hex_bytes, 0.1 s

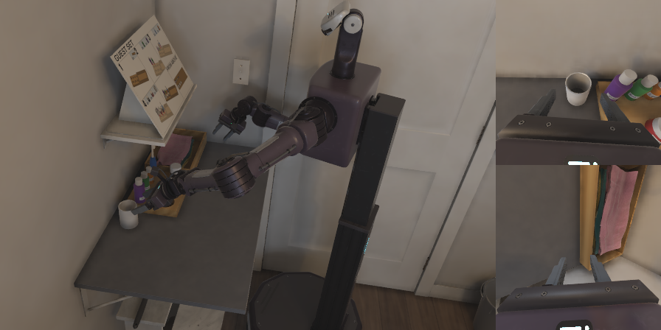R -44 1042 1710, -51 83 21, -85 -53 3, 45. L -297 1049 1233, -77 62 17, 22 0 98, 86. Base. Camera 1160, 4 57 82, 100 -7 0

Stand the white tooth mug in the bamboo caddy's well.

80080080080080080097A8087FD80580080080037D800800800
